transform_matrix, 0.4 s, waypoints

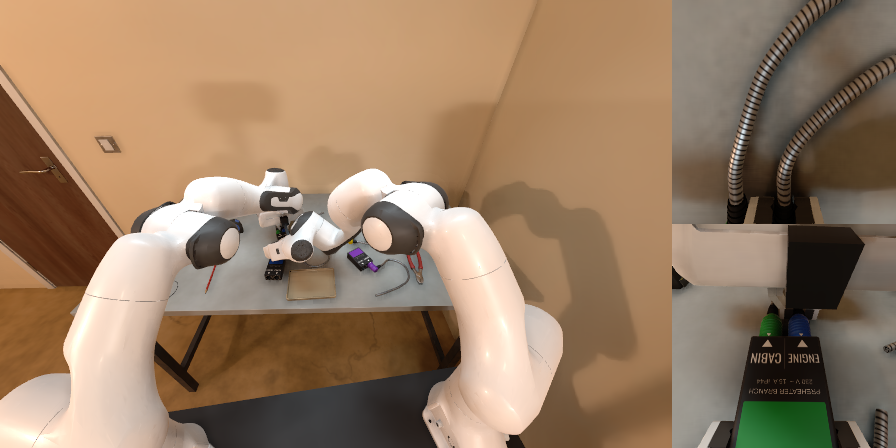R 659 97 874, 78 26 -57, 31 -95 0, 60. L 779 119 872, -1 3 -100, 30 -95 -3, 13. Camera -78 -11 1528, 79 -11 -61, -13 -99 0
right matrix: 0.545 0.311 0.778 0.659 0.175 -0.950 0.257 0.097 0.820 -0.004 -0.573 0.874; gripper: 0.060
left matrix: 0.953 0.301 -0.005 0.779 0.301 -0.953 0.030 0.119 0.004 -0.031 -1.000 0.872; gripper: 0.013

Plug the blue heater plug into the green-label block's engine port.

right matrix: 0.551 0.319 0.771 0.655 0.175 -0.948 0.267 0.097 0.816 -0.012 -0.578 0.872; gripper: 0.050
left matrix: 0.954 0.300 -0.003 0.781 0.300 -0.953 0.031 0.123 0.006 -0.031 -1.000 0.874; gripper: 0.000
